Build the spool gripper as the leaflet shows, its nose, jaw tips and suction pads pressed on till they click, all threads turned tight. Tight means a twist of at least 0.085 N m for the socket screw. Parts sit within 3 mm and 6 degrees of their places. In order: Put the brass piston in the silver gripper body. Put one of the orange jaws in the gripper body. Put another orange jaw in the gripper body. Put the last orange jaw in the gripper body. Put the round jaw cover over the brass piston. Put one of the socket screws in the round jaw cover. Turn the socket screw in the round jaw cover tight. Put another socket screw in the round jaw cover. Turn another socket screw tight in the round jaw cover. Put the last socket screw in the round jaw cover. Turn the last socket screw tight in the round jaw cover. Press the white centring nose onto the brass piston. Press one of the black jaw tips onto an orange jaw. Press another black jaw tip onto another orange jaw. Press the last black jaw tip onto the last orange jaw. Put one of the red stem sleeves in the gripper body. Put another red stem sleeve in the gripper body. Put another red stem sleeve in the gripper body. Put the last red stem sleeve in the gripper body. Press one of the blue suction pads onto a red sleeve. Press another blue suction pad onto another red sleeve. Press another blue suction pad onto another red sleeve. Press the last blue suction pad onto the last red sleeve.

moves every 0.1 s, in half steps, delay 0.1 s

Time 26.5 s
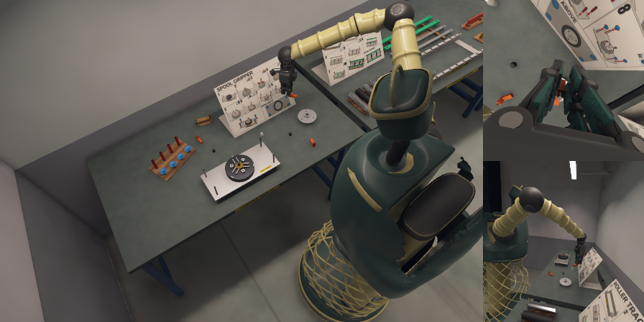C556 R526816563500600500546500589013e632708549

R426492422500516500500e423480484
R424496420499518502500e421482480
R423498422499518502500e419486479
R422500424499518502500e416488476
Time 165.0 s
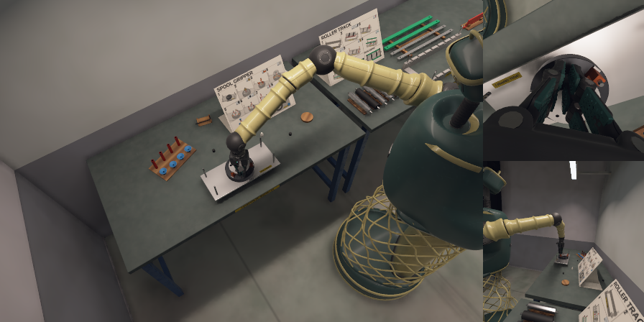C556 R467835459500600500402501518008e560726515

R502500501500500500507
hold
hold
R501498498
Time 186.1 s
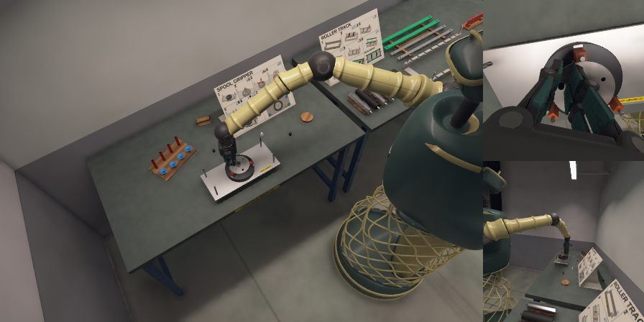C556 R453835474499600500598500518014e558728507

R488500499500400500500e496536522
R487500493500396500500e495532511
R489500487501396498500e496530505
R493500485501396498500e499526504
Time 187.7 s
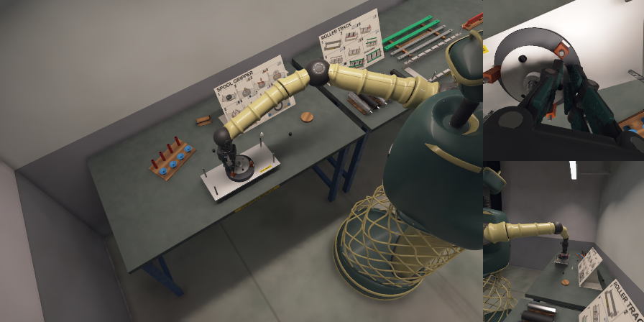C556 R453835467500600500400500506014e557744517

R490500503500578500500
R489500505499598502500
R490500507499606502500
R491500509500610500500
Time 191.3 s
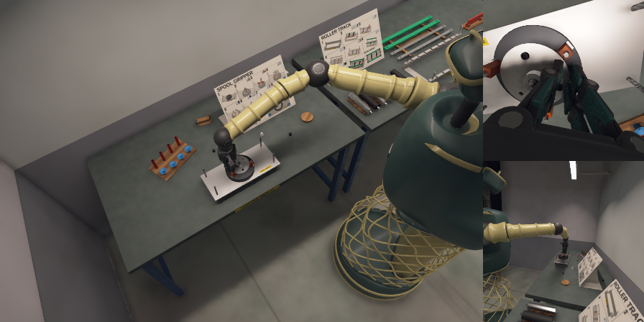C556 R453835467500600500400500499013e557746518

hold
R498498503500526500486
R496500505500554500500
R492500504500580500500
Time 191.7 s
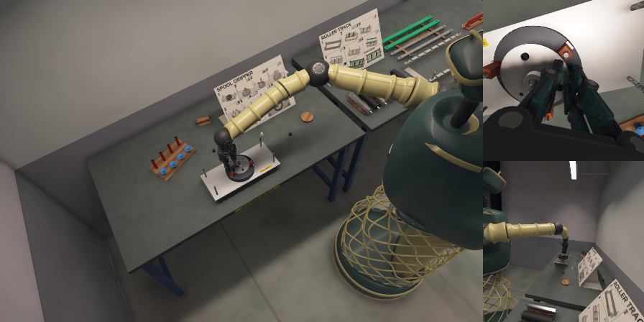C556 R453835467500600500401500512009e557744517

R491500506500598500500
R490500507500608500500
R491500509500608500500e497486483
R495500511502608501500e500486490
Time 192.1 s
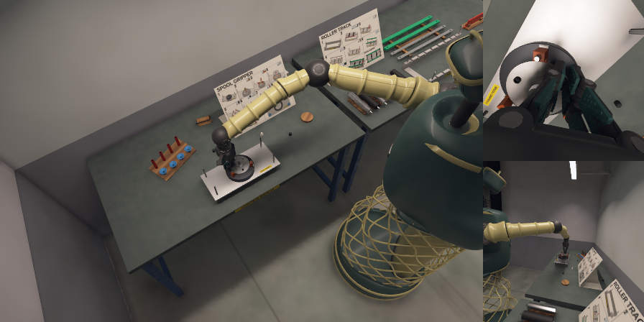C556 R451835468501600499427501568008e556742514

R496500512502608501500e501482491
R501498513502608501500e500478490
R503498512502608501500e500478493
R505498511502608501500e505474494
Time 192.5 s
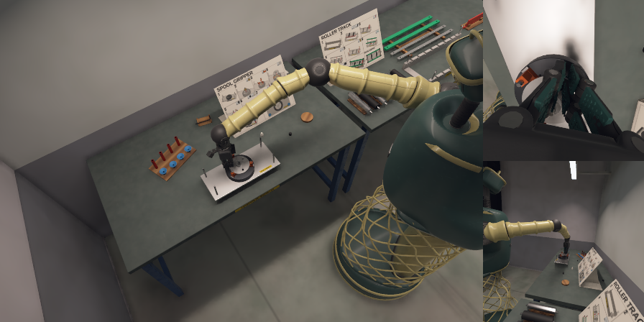C556 R450835471500600499500501600008e557739512

R507498510500604500500e503472490
R509498509500604500500e503472490
R510498507501604498500e504474488
R511498505501602498500e503474485
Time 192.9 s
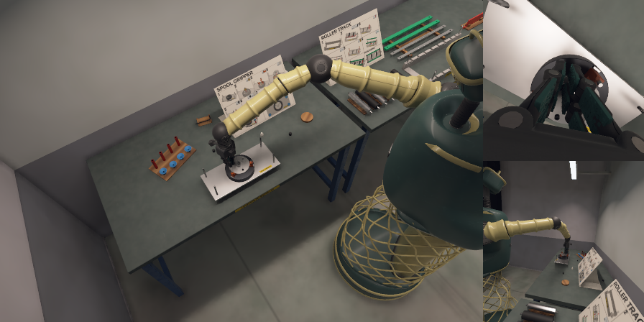C556 R452835474499600500578501563008e557732510

R510498503500592500500
R509498501500574500510
R504498501500532500506
R497498500500480500500
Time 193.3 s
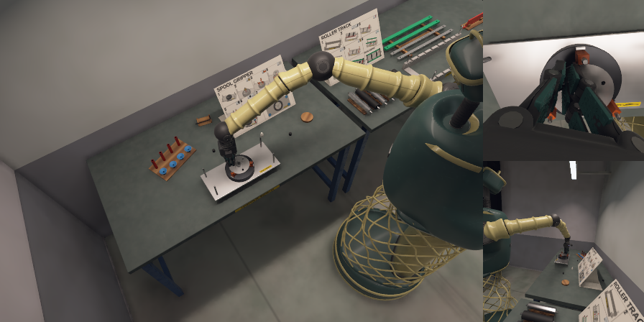C556 R454835474499600500600501507011e558727507

R491498499501438498500e496532519
R488498496501412498500e496540522
R486500495500400500500e497534515
R489500492500396500500e497530510
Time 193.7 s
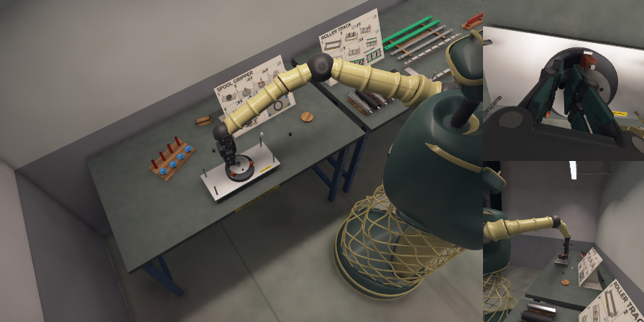C556 R452835474500600500584500554014e557733511

R493500490500396500500e494530508
R494500488500394500500e496524505
R495500486500392500500e496522502
R500500483501392498500e499522504
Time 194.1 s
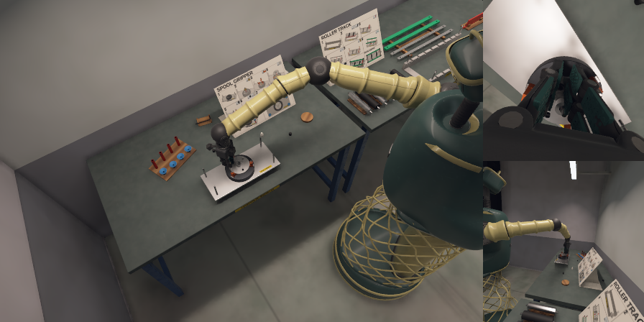C556 R450835472500600499531501595014e557738512

R503500485501392498500e496522505
R505500486500392500500e500512507
R507502487500390500500e503510510
R510500490500392500500e502512514
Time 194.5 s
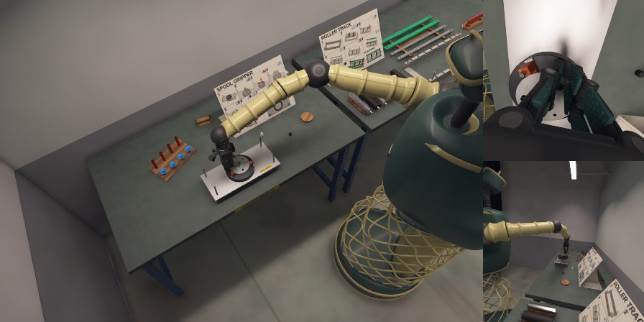C556 R450835469500600500443500582014e556742513

R513500492500392500500e505512521
R514500498500398500500e505508521
R511500498500416500500e502506514
R508500499500448500486e499508509
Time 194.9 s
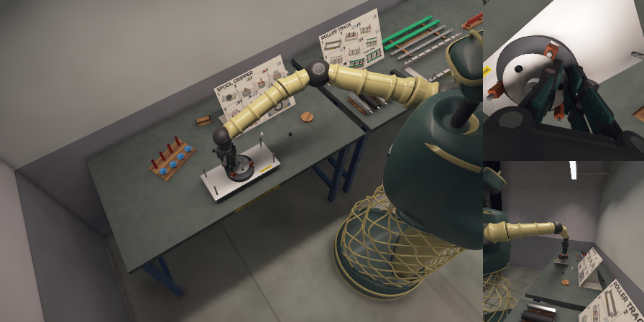C556 R453835468500600500402500519014e557744517

R501502498500500500500
R494502501500546500500
R490502503500582500500
R489502505500602500500
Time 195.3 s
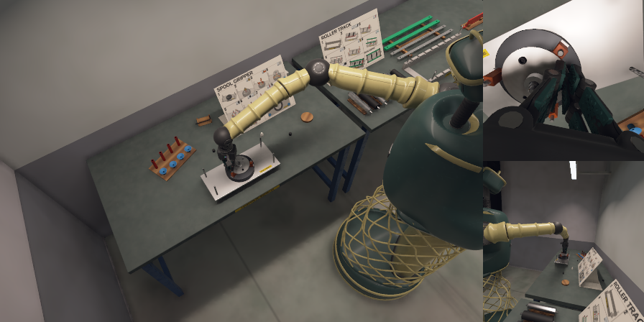C556 R453835467500600500402500521008e557744517

R491502509500608500500
R493502510500610500500
R495502511502608501500e499484487
R496502512502608501500e500488493
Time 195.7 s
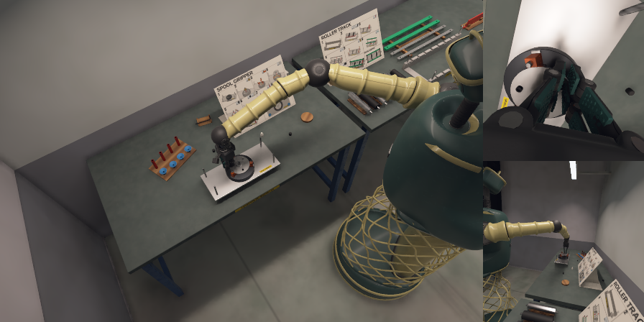C556 R450835469500600499455501589008e556740512

R501500513502608501500e500482493
R503502512500608500500e503474490
R506502512500608500500e503474490
R507502510500608500500e503476492
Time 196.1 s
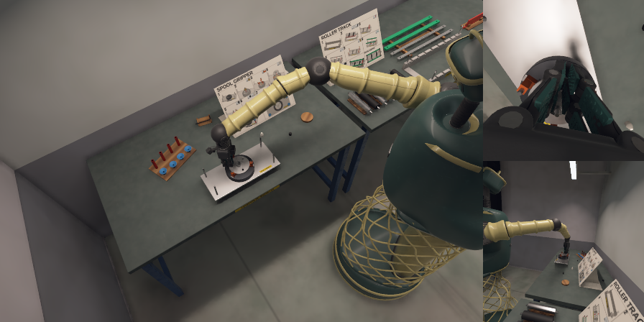C556 R450835472500600499534501594008e557735510

R510502507501608498500e504474488
R511502505501608498500e505470484
R512502504501604498500e503472482
R512502501500588500500e502474484
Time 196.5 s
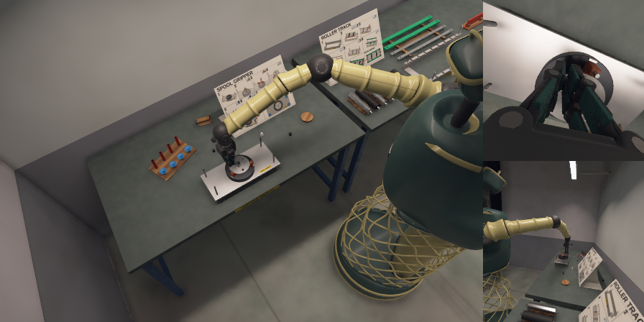C556 R452835474499600499592501540008e558729508

R507500500500562500510e502480487
R501500498501510498506
R494500498501460498500e497518508
R488498499500426500500e496532522
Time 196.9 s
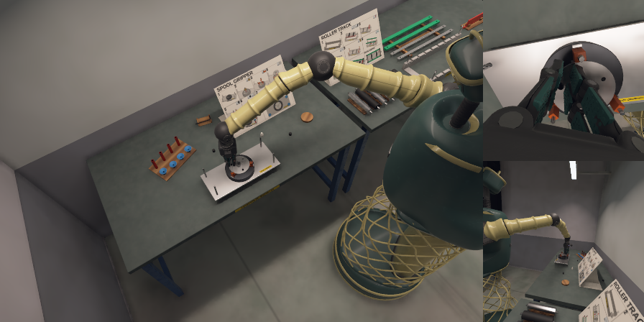C556 R454835474500600500600500509014e558727506

R487498498500406500500e496538522
R487498493500398500500e495534514
R490500490500396500500e494530508
R494500488500396500500e495526506
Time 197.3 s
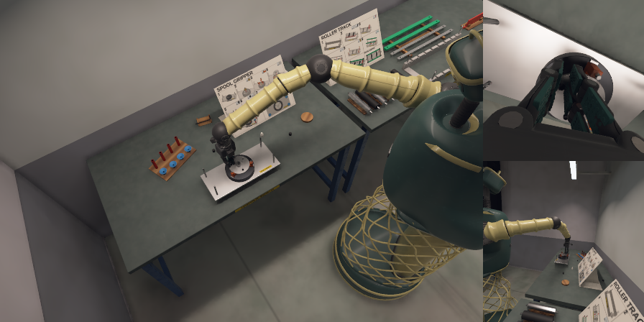C556 R451835473500600499567501574014e557735510

R495500486500394500500e496526505
R497498488500392500500e496522505
R501502486500390500500e498520506
R503502485502390501500e498514506
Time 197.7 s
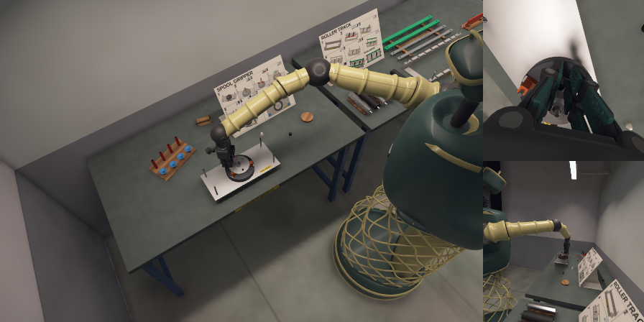C556 R450835471500600499493501600014e556740512

R506500485500392500500e503512510
R509498487501392498500e502514511
R511500491501392498500e502514514
R512502494500390500500e504510518
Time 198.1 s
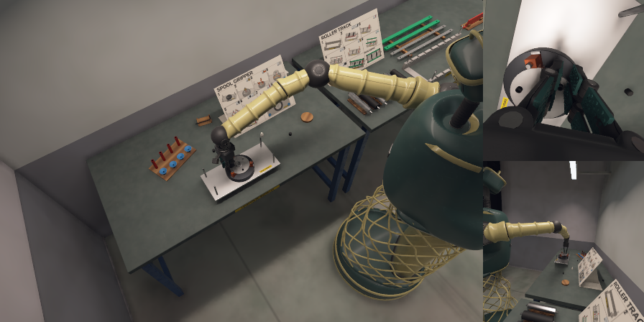C556 R451835468500600500422500563014e556743514

R512502497500406500500e506508519
R511500498500426500486e502506514
R504500501500468500500e500506507
R497500500500520500500
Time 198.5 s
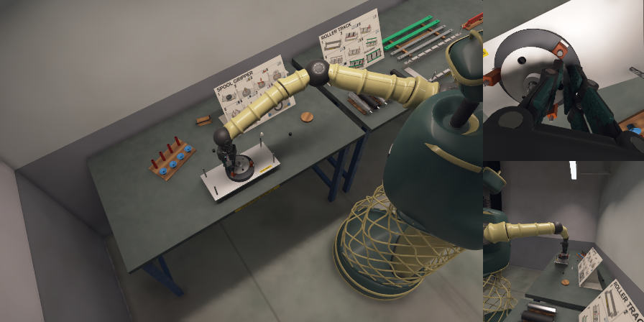C556 R454835467500600500400500505008e557744517

R492500501500564500500e497486483
R489500505500592500500
R488500506499606502500
R491500509500608503500
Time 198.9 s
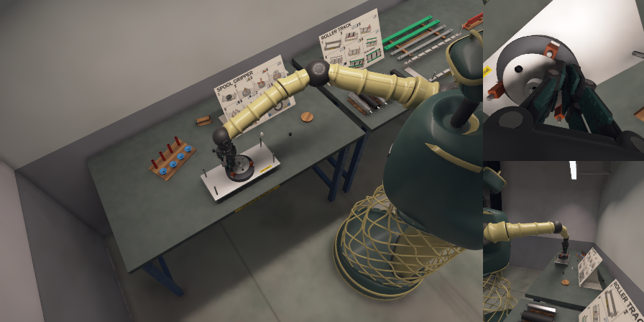C556 R452835468501600499416501554008e556741513

R493500510502608501500e498486486
R495500511502608501500e498488489
R499500512500606500500e500482490
R502500511500606500500e501480491
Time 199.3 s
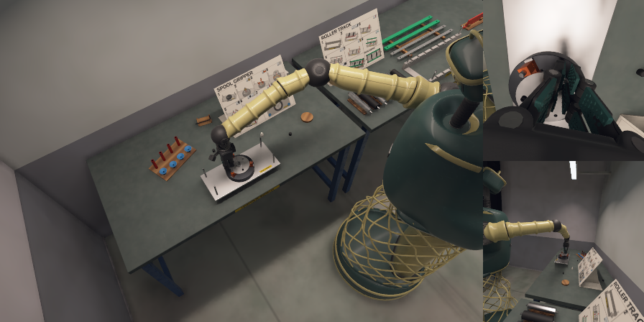C556 R450835470500600499472501596008e556739512

R503500512502608501500e500478490
R506500509503610500500e504476488
R509500509500608500500
R510500507500608500500
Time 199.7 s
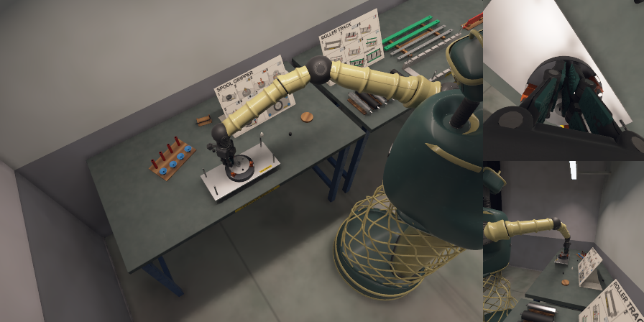C556 R451835473499600500559501581008e557733509

R511500505500608500500
R510500503501598498500e503474482
R510500500501578498500e502482487
R506500499500554500500
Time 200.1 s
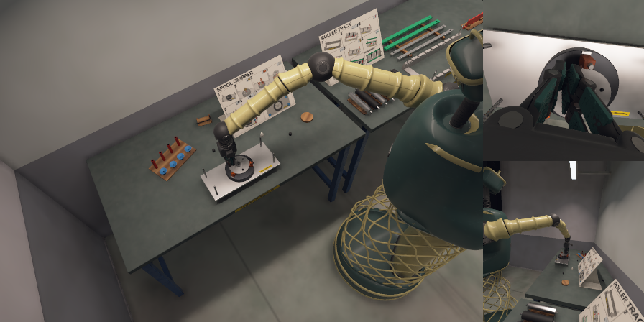C556 R453835474500600500598500518008e558726506

R502500497500526500500
R500500497
hold
hold
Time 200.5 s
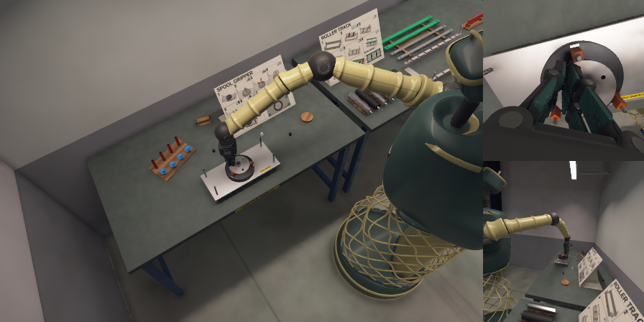C556 R454835474500600500600500500008e558725505

R495500496500474500510
R492500497500446500506e497522518
R489500495498420499500e495552541
R487498498500404500500e495556541
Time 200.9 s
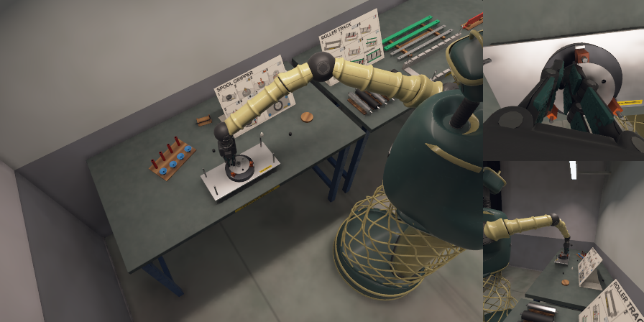C556 R453835474500600500598500519018e558727506

R487500498500396500500e496544522
R489498492500396500500e496532509
R493500485500396500500e493526503
R495500486500396500500e498520503
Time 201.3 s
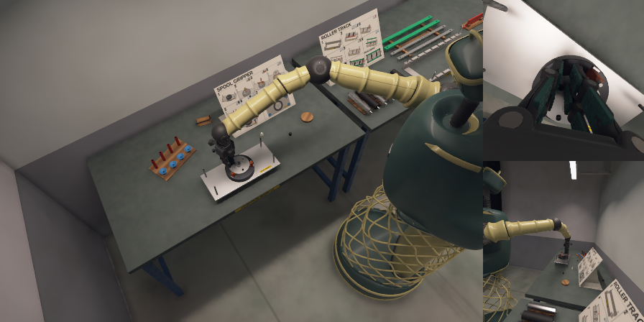C556 R450835472500600500551500586014e557738512

R497500488500396500500e498520503
R499500487500394500500e496518502
R503500485500392500500e498516506
R506500485501390498500e501518508
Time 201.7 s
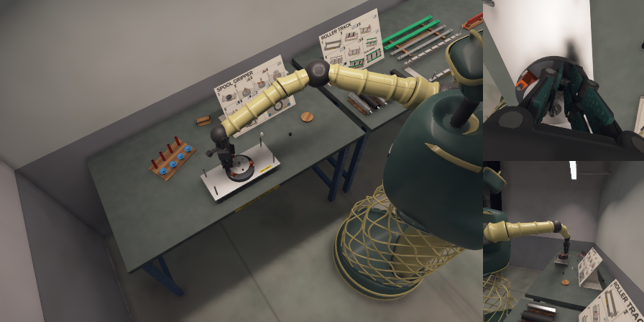C556 R450835470500600499475501597014e556742513

R509500487501392498500e500518510
R511500491500392500500e504508515
R514502495500392500500e503508517
R514500498500402500500e505510521
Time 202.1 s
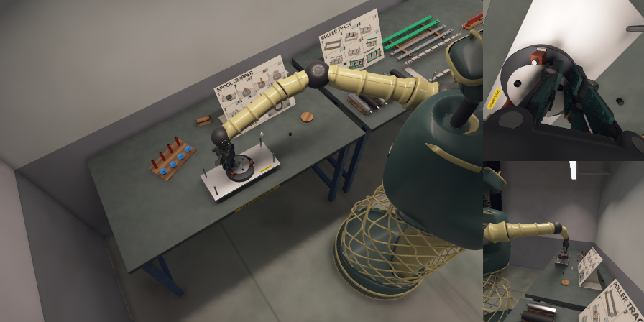C556 R452835467500600500412500548014e557745516

R512502497498422499500
R507500500500448500500
R503500500
R500498500500496500500
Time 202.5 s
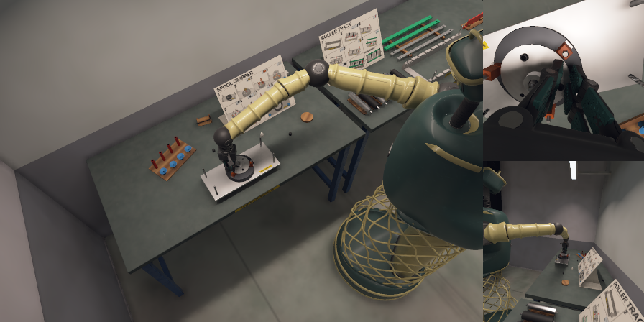C556 R454835467500600500400500499014e557746518

hold
hold
R497500500500526500486
R494500501500550500500
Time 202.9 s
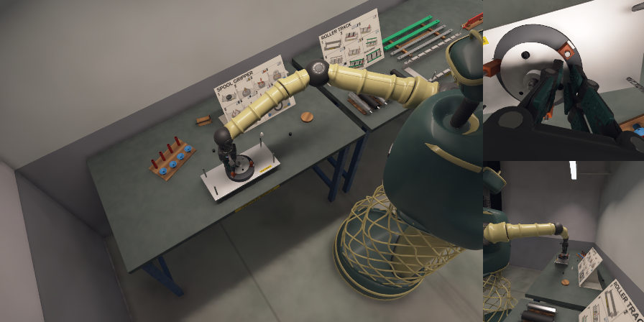C556 R454835467500600500400500502013e557745518

R493498500500558500500e497498490
R492498501500558500500
R493498503500558500500
R493498503502560501500e499496492
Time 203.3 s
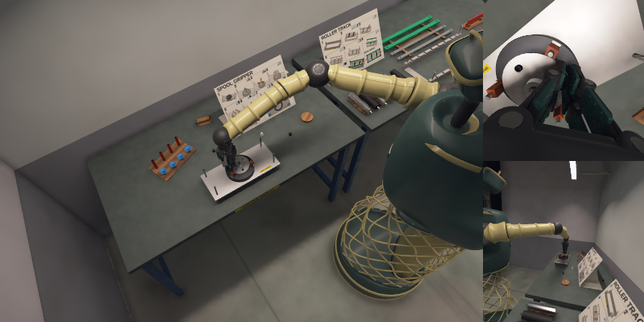C556 R452835468501600499408501539008e557745516

R495498504502560501500
R495498504502558501500
R496498505500558500500
R496498505500560500500e501494496
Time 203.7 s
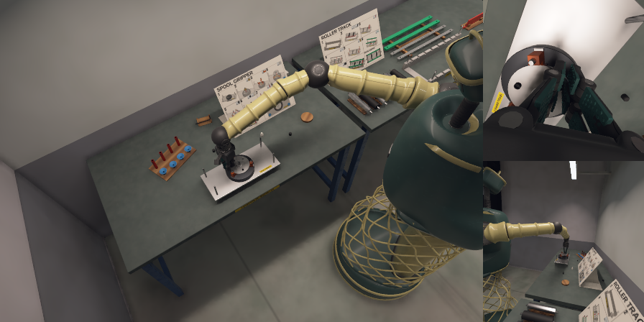C556 R451835468501600500433501575008e556744514

R496498505502560501500
R498498506502560501500
R498498506500558500500
R500498507500558500500e500494500
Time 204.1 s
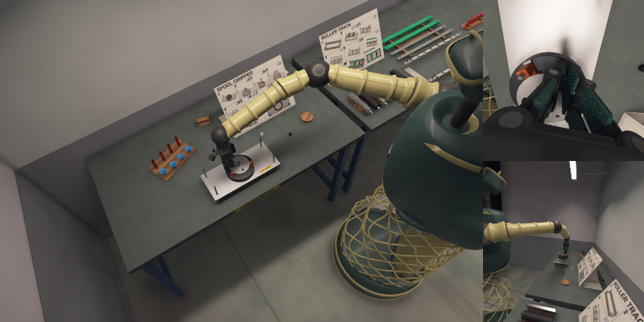C556 R450835470500600500478500598008e556741513

R500498507500558500500
R501498506500560500500
R501498506502558501500
R504498505502558501500e501486498
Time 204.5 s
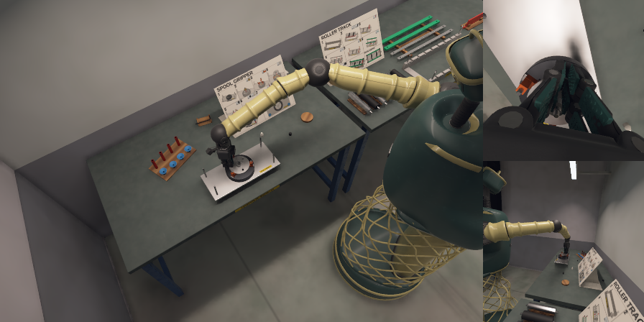C556 R450835472500600499522501597008e557739512

R504498505500560500500
R504498505500560500500
R505498504500558500500e500490497
R505498504500554500500
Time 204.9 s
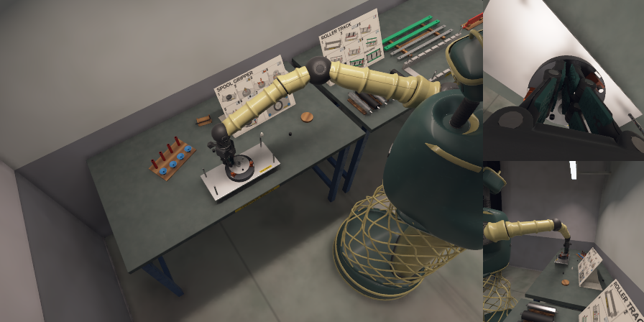C556 R451835473500600500562500578008e557736512

R503498502500534500500
hold
hold
R503498500500520500500
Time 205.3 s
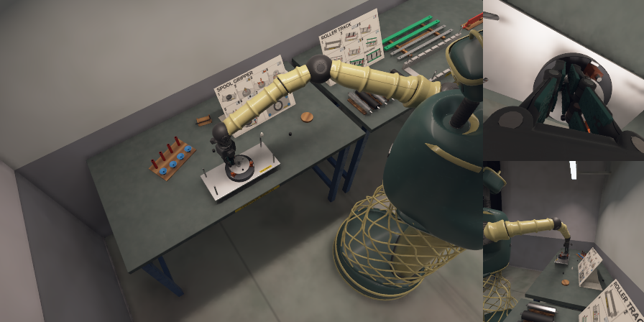C556 R451835474500600500577500564008e557735512

R506498499500542500500
R507498500500566500500e504482495
R510498500500580500500
R510498500500572500500
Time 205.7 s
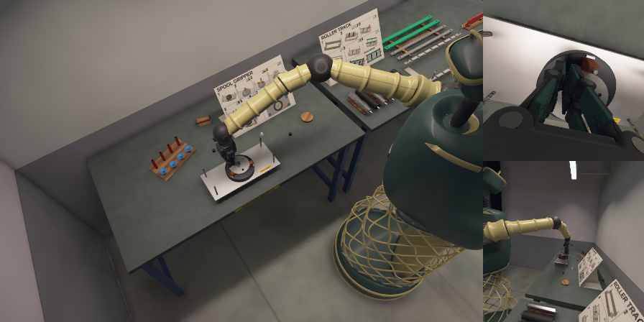C556 R453835474500600500595500533008e558731510

R507498497500550500510
R501498498498506499506e502502504
R494496498498460499500e498522513
R489498502501426498500e497536518
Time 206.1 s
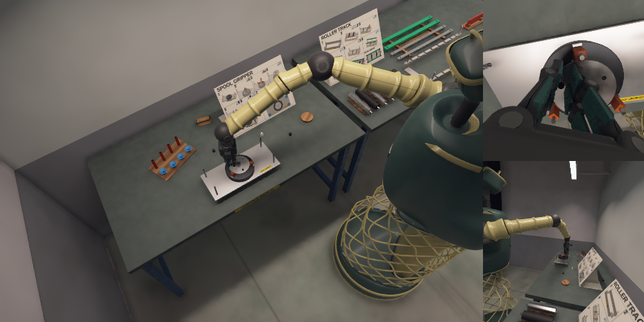C556 R454835474500600500600500509017e558729510

R487500498501406498500e497540515
R487500493500398500500e495536511
R490500490500396500500
R494500488500396500500
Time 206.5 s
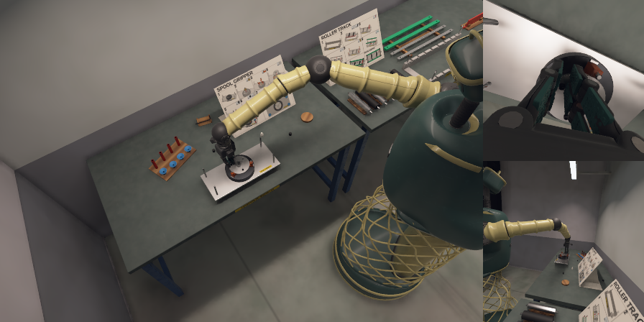C556 R451835473500600500567500574014e557738513

R495500486500398500500e496522502
R498500486500396500500e498522506
R501500486500394500500e498520506
R503500485501392498500e499516502
